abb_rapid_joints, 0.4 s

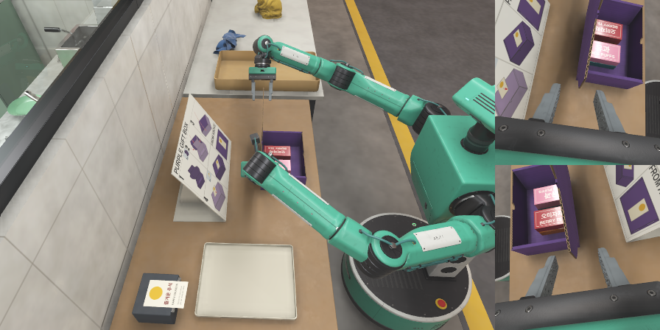R joints 98 36 -66 42 -67 106 -72, 747 -335 981, -1 63 -78, 100 1 -1, 57. L joints 103 24 -83 56 -55 83 -53, 745 80 985, 1 -64 -77, -100 -1 0, 48. Torso joints 391. Base. Camera 737 811 1801, 4 -68 -73, -100 -5 -1
T_ROB_R: MoveAbsJ [97.8,35.9,-66.0,42.3,-67.1,106.0,-71.9], vmax, fine, tool0;
T_ROB_R: g_MoveTo 57.0;
T_ROB_L: MoveAbsJ [103.5,23.8,-83.2,56.5,-54.6,82.7,-52.7], vmax, fine, tool0;
T_ROB_L: g_MoveTo 47.6;
Set_torso [391.1];
Set_base [0.0,0.0,0.0];

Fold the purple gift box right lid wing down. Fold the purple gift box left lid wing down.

T_ROB_R: MoveAbsJ [92.3,38.8,-65.4,53.6,-66.6,99.3,-66.2], vmax, fine, tool0;
T_ROB_R: g_MoveTo 25.7;
T_ROB_L: MoveAbsJ [100.9,23.0,-84.0,60.1,-55.9,78.6,-50.0], vmax, fine, tool0;
T_ROB_L: g_MoveTo 30.6;
Set_base [-0.2,0.1,0.0];
